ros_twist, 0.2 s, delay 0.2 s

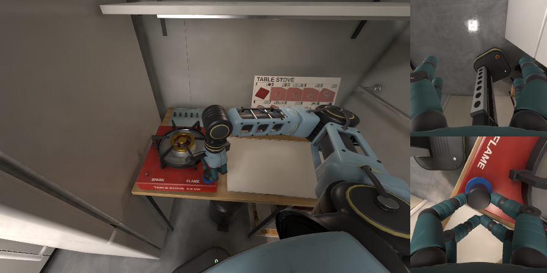R 345 -176 960, 0 0 -100, 100 2 0, 27, tips 19 -22 130, 19 22 131, -19 8 128, -19 -3 127. L 156 460 1133, -5 7 -100, 83 -55 -8, 112, tips 19 66 131, 19 -66 131, -19 -66 131, -19 66 131. Base. Head -26 45. Camera 124 -35 1398, 63 -31 -71, -44 -90 0

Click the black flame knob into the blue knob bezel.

right_twist: {linear: {x: 0.000, y: 0.000, z: 0.000}, angular: {x: 0.00, y: 0.00, z: 0.00}}
right_gripper: {position: 0.013}
right_thumb: {thumb_x: 0.000, thumb_y: 0.011, thumb_z: -0.007}
right_index: {index_x: 0.000, index_y: -0.020, index_z: -0.012}
right_middle: {middle_x: 0.000, middle_y: -0.018, middle_z: -0.009}
right_ring: {ring_x: 0.000, ring_y: 0.013, ring_z: -0.009}
left_twist: {linear: {x: 0.000, y: 0.000, z: 0.000}, angular: {x: 0.00, y: 0.00, z: 0.00}}
left_gripper: {position: 0.112}
left_thumb: {thumb_x: 0.000, thumb_y: 0.000, thumb_z: 0.000}
left_index: {index_x: 0.000, index_y: 0.000, index_z: 0.000}
left_middle: {middle_x: 0.000, middle_y: 0.000, middle_z: 0.000}
left_ring: {ring_x: 0.000, ring_y: 0.000, ring_z: 0.000}
cmd_vel: {linear: {x: 0.000, y: 0.000}, angular: {z: 0.00}}
head: {pan: 0.00, tilt: 0.00}
